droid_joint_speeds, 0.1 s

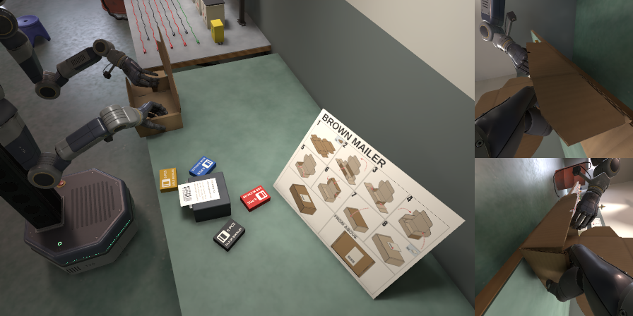R joints 37 17 -32 103 47 -77 -99, 522 -159 35, 67 -3 -74, 5 100 0, 19, tips 14 32 123, 21 67 125, 4 65 125, -12 62 122, -28 64 110. L joints 21 10 -24 103 47 -62 -113, 540 84 47, 84 -6 -54, 7 100 0, 0, tips 15 -41 124, 22 -52 126, 5 -53 125, -13 -53 121, -28 -49 109. Torso joints 500. Base. Camera 517 -1041 838, 21 61 -77, 94 -33 0

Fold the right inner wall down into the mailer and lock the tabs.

[0.10, -0.10, 0.13, -0.09, 0.38, 0.05, -0.18, 0.97, -0.001, 0.022, -0.010, 0.000, -0.013, -0.010, 0.000, 0.000, 0.000, 0.000, 0.000, 0.000, 0.000, 0.000, 0.000, 0.00, 0.00, 0.00, 0.01, 0.00, 0.00, 0.00, 1.00, 0.000, 0.000, 0.000, 0.000, 0.000, 0.000, 0.000, 0.000, 0.000, 0.000, 0.000, 0.000, 0.000, 0.000, 0.000, 0.000, 0.000, 0.000, 0.00]
